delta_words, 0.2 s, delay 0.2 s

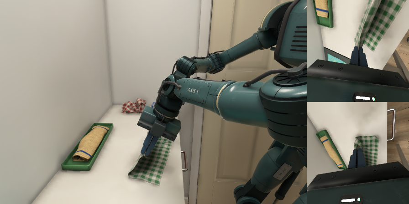R 38 309 775, -41 91 6, 90 41 -12, 2. L -22 327 527, -40 91 4, 91 41 -11, 2. Base. Camera 1208, 0 32 95, 100 0 0

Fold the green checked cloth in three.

R right 30 down 25 near 9 tipright 1 close 1 L right 25 down 20 near 8 tipaway 0 close 2 B500500500
